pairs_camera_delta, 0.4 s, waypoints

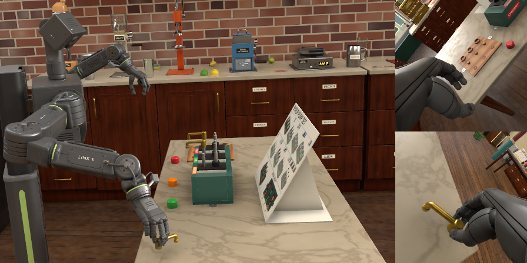R -101 281 1356, 5 97 25, 64 16 -75, 11, tips 13 26 104, 20 50 106, 5 49 105, -8 34 48, -18 34 44. L -254 -171 2295, 5 97 25, -96 -2 27, 33, tips 12 -17 105, 20 -62 105, 5 -62 105, -8 -34 55, -18 -33 50. Base. Camera 1448, -5 -97 -25

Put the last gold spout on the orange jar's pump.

R: position x=+26 y=-59 z=+78 rotation rx=-1.8 ry=-29.8 rz=-7.6 grip=-11 thumb thumb_x=+1 thumb_y=+11 thumb_z=-3 index index_x=-1 index_y=-6 index_z=-2 middle middle_x=-1 middle_y=-6 middle_z=-3 ring ring_x=+0 ring_y=+0 ring_z=-1 little little_x=+0 little_y=+1 little_z=-1 | L: position x=+0 y=+0 z=+0 grip=-1 thumb thumb_x=+0 thumb_y=+0 thumb_z=+0 ring ring_x=+0 ring_y=+0 ring_z=-1 little little_x=+1 little_y=+0 little_z=-1 | base forward=+0 left=+0 turn_left=+0.0
